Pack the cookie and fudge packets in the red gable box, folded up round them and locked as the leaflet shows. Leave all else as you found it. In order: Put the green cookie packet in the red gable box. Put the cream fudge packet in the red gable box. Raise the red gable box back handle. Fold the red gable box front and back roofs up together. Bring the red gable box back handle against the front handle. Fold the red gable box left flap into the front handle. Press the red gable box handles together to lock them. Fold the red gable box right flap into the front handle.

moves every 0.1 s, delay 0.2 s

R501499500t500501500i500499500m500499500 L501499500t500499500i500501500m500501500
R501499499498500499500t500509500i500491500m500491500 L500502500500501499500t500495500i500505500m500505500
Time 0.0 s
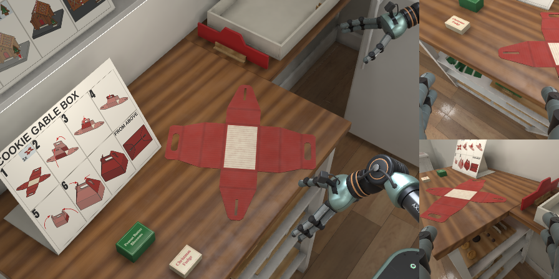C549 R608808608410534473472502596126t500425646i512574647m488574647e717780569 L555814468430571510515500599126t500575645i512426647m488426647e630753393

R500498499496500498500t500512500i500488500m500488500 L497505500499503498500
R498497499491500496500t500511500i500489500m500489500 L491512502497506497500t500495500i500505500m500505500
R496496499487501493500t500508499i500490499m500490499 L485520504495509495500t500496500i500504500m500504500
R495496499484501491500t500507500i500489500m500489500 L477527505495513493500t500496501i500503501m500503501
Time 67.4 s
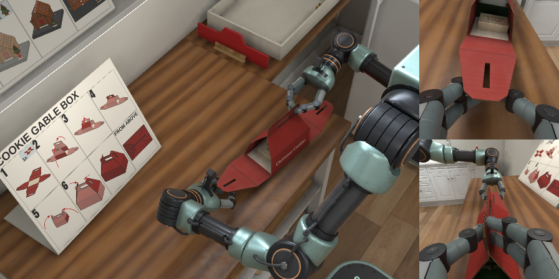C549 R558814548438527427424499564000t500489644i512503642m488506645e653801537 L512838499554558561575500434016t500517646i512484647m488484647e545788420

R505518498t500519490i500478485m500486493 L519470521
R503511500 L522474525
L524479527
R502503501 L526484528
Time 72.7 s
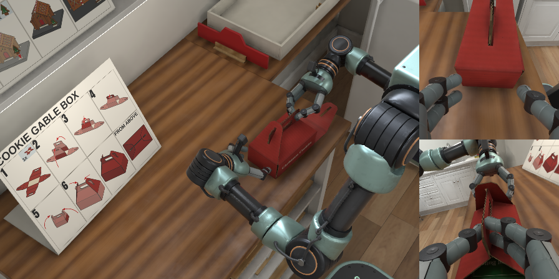C549 R559818548442528423425517563000t500489645i512502642m488506645e651801539 L530829516554562557573500431077t500548646i512454647m488454648e556795428

Li500489500m500489500
Lt500506499m500495499
Rt500513495i500485491m500492497 L502500501t500503499
Rt500503499i500496498m500498499 L505502504
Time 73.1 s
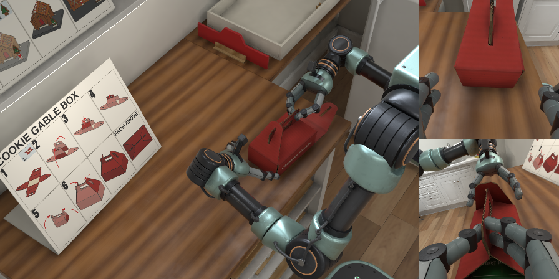C549 R559818548442528423425517563000t500489645i512502642m488506645e651801539 L530829516554562557573500431126t500572646i512429647m488429647e556795428

Rt500499500i500501500m500501500 L509506508
Rt500498500i500502500m500502500 L514511513
Rt500497500i500503500m500503500 L517515517
Rt500495500i500506501m500507500 L518515518
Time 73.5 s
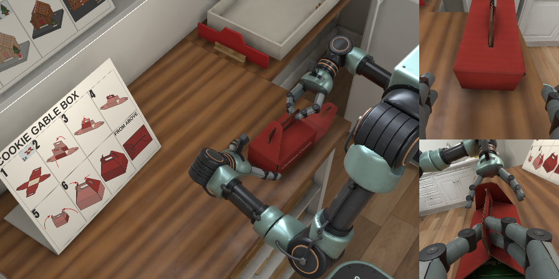C549 R559818548442528423425517563001t500487645i512503642m488507646e652801539 L532831517554562557573500431126t500575645i512426647m488426646e558796429

Rt500494500i500511503m500510501 L517514518501500500500
R501499500t500496500i500511503m500508501 L514511513
Rt500499500i500508503 L510507509
Ri500505502 L505503504
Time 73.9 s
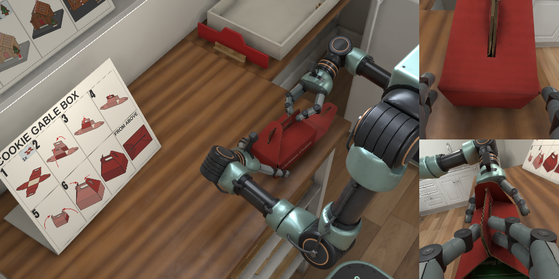C549 R559819548442528423425517563011t500482645i512508643m488513646e652801539 L538837525554562557573500431126t500575645i512426647m488426646e565800437

hold
Ri500502501
Lt500493500m500506500
L501499499t500487500m500513500
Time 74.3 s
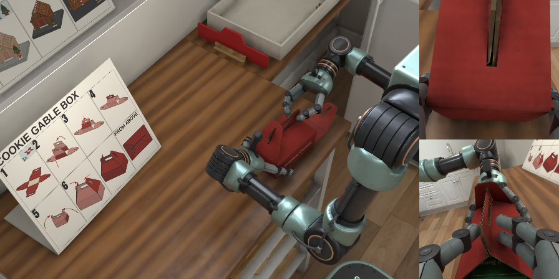C549 R559819548442528423425517563019t500481645i512517646m488517646e652801539 L541839527554561558573500431126t500575645i512426647m488426646e568800440

Lt500488500m500512500
Lt500490500m500511500
Lt500493500m500512500
Lt500494500m500512500
Lt500503501i500503501m500501501
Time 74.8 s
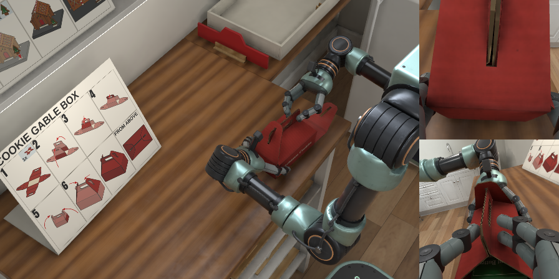C549 R559819548442528423425517563019t500481645i512517647m488517646e652801539 L541839527554561557573500431112t500562645i512426647m488440647e568800440

Lt500495503i500510503m500506502
Lt500485503i500517504m500513501
Lt500478502i500517504m500518501
Li500511503m500519501
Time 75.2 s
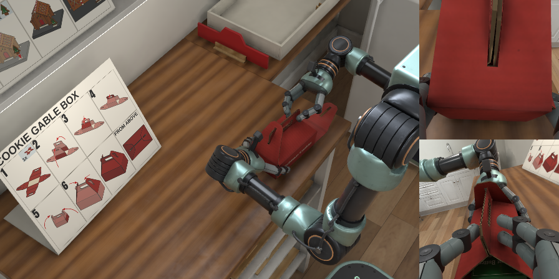C549 R559819548442528423425517563019t500481645i512517647m488517646e652801539 L541839527554561558573500431108t500561647i512430648m488442647e568800440

Lt500479500i500508501m500521500
Lm500522500
hold
R502499501
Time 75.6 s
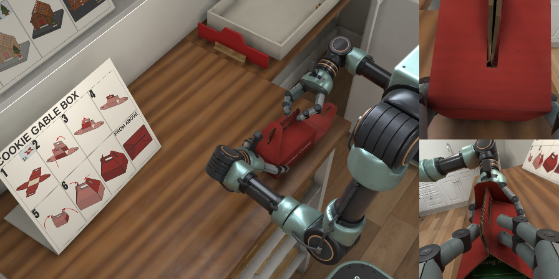C549 R559819548442528423425517563019t500481645i512517647m488517646e652801539 L541839527554561557573500431099t500557647i512438650m488443647e568800440

R506499505 Li500503501m500523500
R512499511
R519499519501500500500
R526501525502501500500
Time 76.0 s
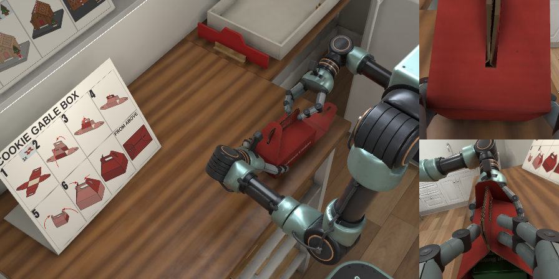C549 R560819549442528423425517563019t500481645i512517647m488517646e652801540 L541839527554561557573500431099t500557647i512439649m488443647e568800440

R532506530505502501500
R535512533508503502500
R536517534511504502500
R537520535512504501500i500499500m500499500
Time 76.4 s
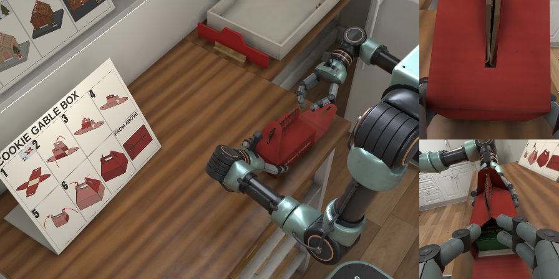C549 R571821561440531426426513566019t500481645i512517647m488518646e662800548 L541839527554561557573500431099t500557647i512439649m488443647e568800440

R538522535512502498500t500504499i500496499m500497499
R537523536511501496500t500501500i500499500m500499500
R535523536511499495500t500505499i500496499m500496499
R533522534510499494500t500499500i500499500m500500501
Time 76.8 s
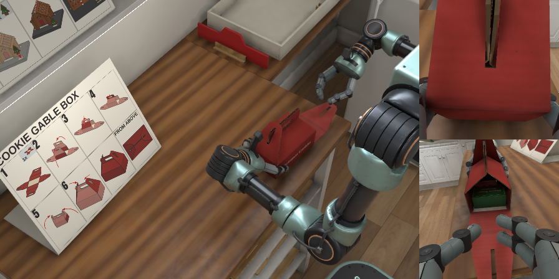C549 R587829576438543435428503570016t500483645i512516646m488516646e678796557 L541839527554562558573500431099t500557647i512439649m488443647e568800440

R526517526507499494500i500501500
R518512517505499495500t500498501
R508505508
hold
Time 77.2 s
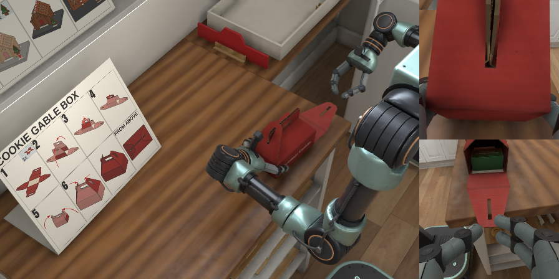C549 R599838589443555440428500569015t500483645i512515646m488516647e685792565 L541839527554562558573500431099t500557647i512439649m488443647e568800440

R500499499
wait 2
Li500503501m500524501
R500499498 L500499498
R499499497
hold
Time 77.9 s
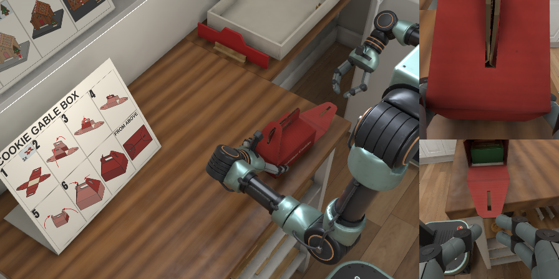C549 R600839590444557440427500569017t500482646i512516646m488516647e685791566 L541839527554562558573500431099t500557647i512439649m488443647e568800440

hold
hold
L500498498502500498500
L499497497505500495500
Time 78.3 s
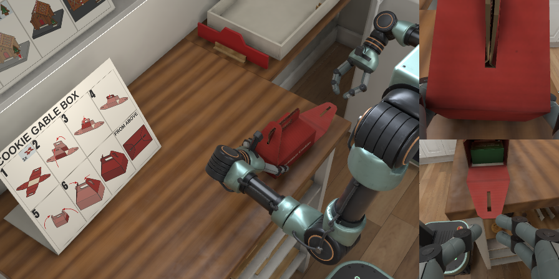C549 R600839590444557440427500569017t500482646i512516646m488516647e685791566 L541839527554562558573500431099t500557647i512438649m488443647e568800439

L498495496508500492500
L497493496509500491500
L497494496509500492500
L498495497507500494500
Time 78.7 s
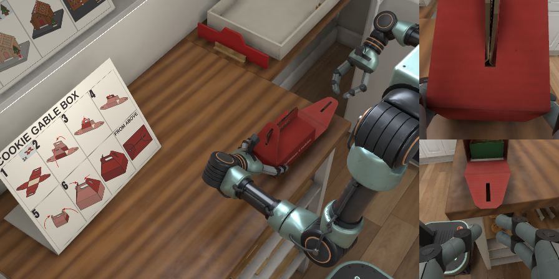C549 R600839590444557440427500569017t500482646i512516646m488516647e685791566 L540838526558553562573500431099t500557647i512438649m488443647e566800438

L500497498504500497500
L500498499502500499500i500503500m500525500
L501499499
hold
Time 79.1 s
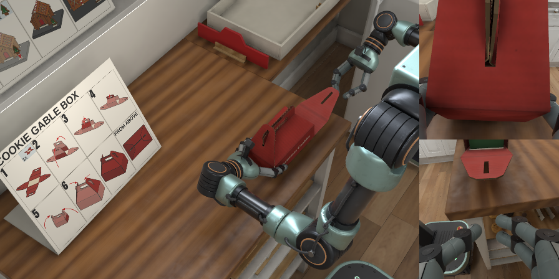C549 R600839590444557440427500569017t500482646i512516646m488516647e685791566 L539836526562544565573500431099t500557647i512438649m488443647e563799436

hold
hold
R497499496
R493500492
R488501486
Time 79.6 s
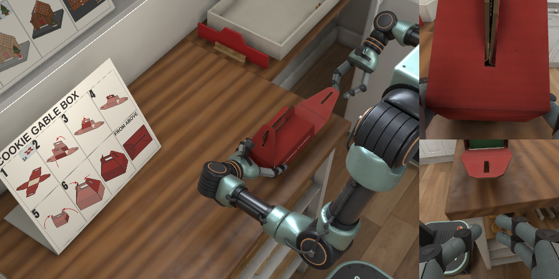C549 R600839590444557440427500569017t500482646i512516646m488516647e685791566 L539836525562543566573500431098t500556647i512439649m488443647e563799436

R484501481
R481498478
R481492479
R483481481 L501500500498500502500
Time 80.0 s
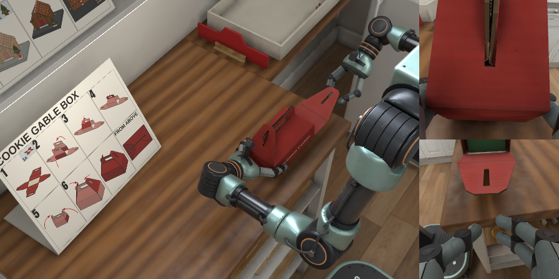C549 R594840584444557440427500569017t500482646i512516646m488516647e682794562 L540836526562543566573500431098t500556647i512439649m488443647e563799436

R485471483 L502501501495500504500
R485468482 L504502502493500506500i500501501m500526501
R483469479 L504503502492500508500
R480473476 L503504502492500508500
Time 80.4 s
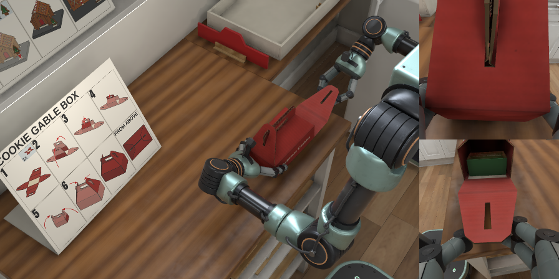C549 R587832576444557441427500569017t500482646i512516646m488516647e679796557 L540837526560549563573500431098t500556647i512439649m488443647e564799436

R478478474 L502503501493500506500
R475483472
R474488472i500499500
R476493473 L501499499500500501500
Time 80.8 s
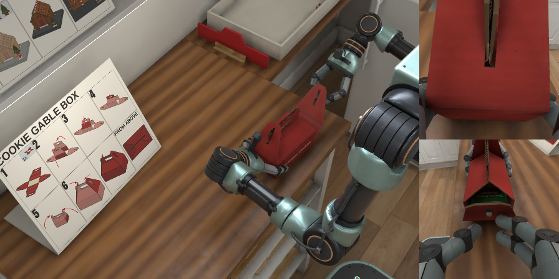C549 R578821566444557441427500569017t500482646i512516646m488516647e672799551 L541839527554561558573500431099t500556647i512437649m488443647e567800439

R479497475
R483499480
R489501486i500500501
R493501490
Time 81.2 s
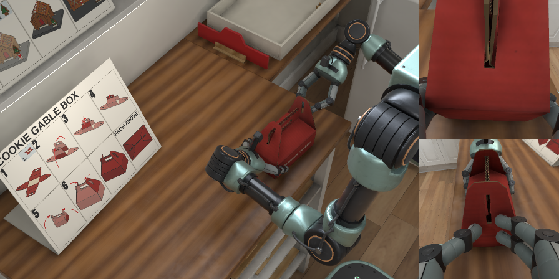C549 R568819556444557440427500569016t500482646i512515646m488516647e659801539 L541839527554562558573501431099t500556647i512437649m488442647e568800439

R495502492i500501501 L501499500
R496501494
R497501496
hold
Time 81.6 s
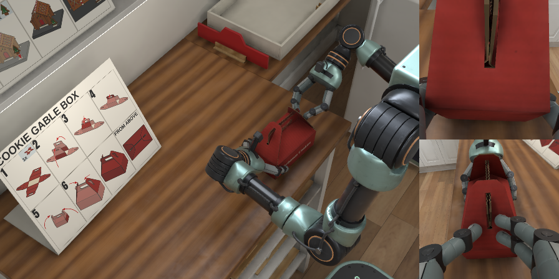C549 R564820552444557441427500569016t500482646i512515647m488516647e654801533 L541839527554562558573501431099t500556647i512437649m488443647e568800439

Ri500503501
Rt500501500
hold
Ri500504502 Lt500486501i500502500m500520501
Lt500495501i500501500m500507501
Lt500501500i500499500m500499500
Lt500502500i500497500m500498500
Ri500504502 Lt500503500i500496500m500497500
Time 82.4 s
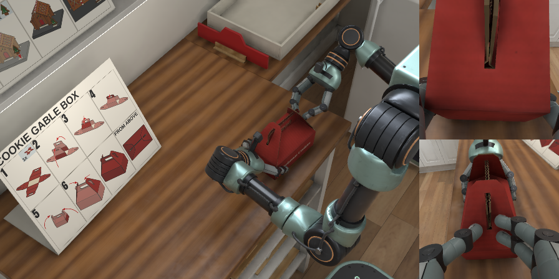C549 R564820552443557440427500569015t500483645i512515646m488516647e654801533 L540839526554562558573501431100t500557647i512437649m488442647e568800439

Lt500504500m500496500
L501500500t500514500i500495500m500489501
Li500494499m500489501
Li500493498m500490500
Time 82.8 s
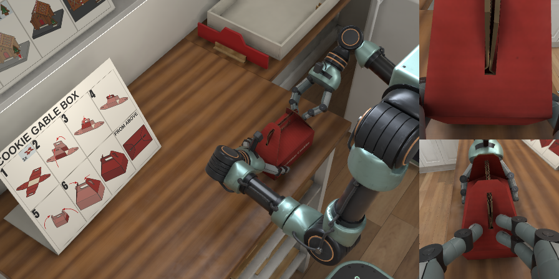C549 R564820551443557440427500569016t500483645i512516647m488516647e654801532 L541839527554561558573501431109t500561647i512432648m488438647e568800439

Lt500505499i500495498m500496499
Rt500496500i500506501m500504500 L500499498t500503499i500496498
R503500501t500488500i500516500m500512500 L496497495t500503499
R506499505t500483500i500524499m500517500 L492494490t500501499i500500499
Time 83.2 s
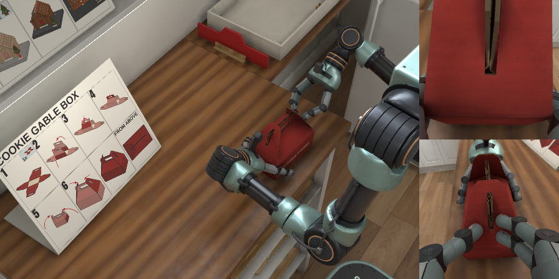C549 R564820551443557440427500569016t500483645i512517647m488516647e654801532 L541839527554561558573501431126t500574646i512425646m488427647e568800439

R511495511i500517499 L486490484i500502501
R517492518i500506499 L481486478500500499500t500499500
R526491526499500501500i500498500 L476480473502500498500i500502501
R531491532497501503500 L474475469504499497500
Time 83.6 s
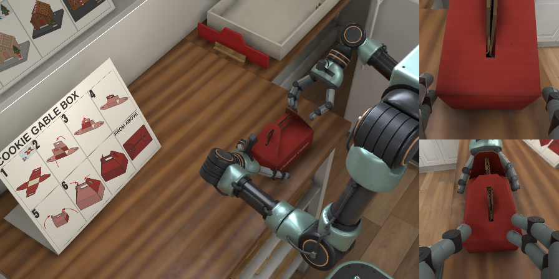C549 R567819555444557440427500569049t500468646i512537647m488531647e656801535 L536836522554562558573500431126t500576645i512424646m488426647e564799436

R533490533496502504500 L472470466505498496500
R530491530496502504500 L473469467506498494500
R522493522497502503500i500499500 L477474473505498495500
R514496514 L483481480504498496500
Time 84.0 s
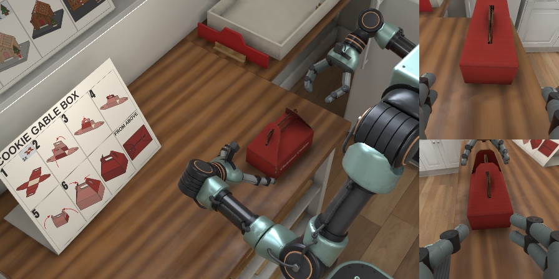C549 R579815567441553439429500570051t500466646i512534647m488533647e672799551 L524826509556556562574500433126t500575645i512426647m488426647e552792421

R506498506 L492490490
L498496496
hold
hold
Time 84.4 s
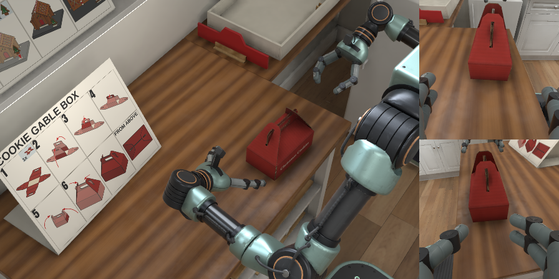C549 R584814573439550439429500571050t500466646i512533647m488533647e681795559 L518819502557550565575500434126t500575645i512426647m488426647e545784412

hold
hold
R502500499
L502500500
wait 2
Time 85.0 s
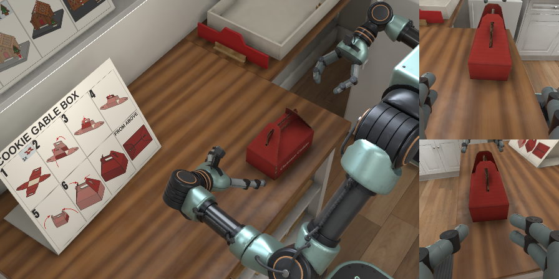C549 R584814573439550439429500571050t500466646i512533647m488533647e681795559 L518819502557550565575500434126t500575645i512426647m488426647e545784412

hold
hold
hold
hold
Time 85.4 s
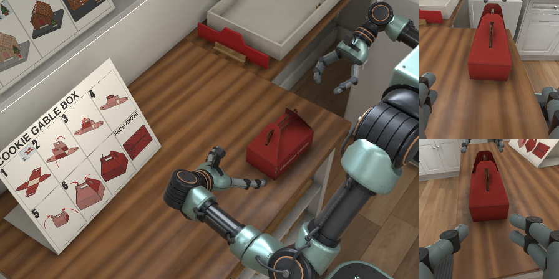C549 R584814573439550439429500571050t500466646i512533647m488533647e682795559 L519819502557550565575500434126t500575645i512426647m488426647e545784412

hold
hold
hold
hold
